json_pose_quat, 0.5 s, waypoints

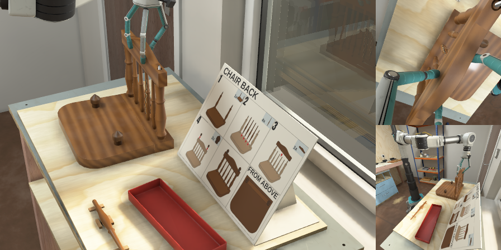R 524 -651 262, -3 5 -100, -64 77 6, 70, tips 0 -3 196, 52 31 200, -52 31 200. Base. Camera -964 -1198 1018, 81 23 -54, 27 -96 0
{"arm": {"position": [0.524, -0.651, 0.262], "rotation": [0.007, 0.338, -0.941, -0.027], "gripper": 0.070, "thumb": [0.000, -0.003, 0.196], "index": [0.052, 0.031, 0.200], "middle": [-0.052, 0.031, 0.200]}, "base": [0.000, 0.000, 0.000]}

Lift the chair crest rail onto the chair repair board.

{"arm": {"position": [0.524, -0.651, 0.299], "rotation": [0.008, 0.338, -0.941, -0.028], "gripper": 0.055, "thumb": [0.000, 0.008, 0.191], "index": [0.045, 0.017, 0.200], "middle": [-0.045, 0.018, 0.200]}}
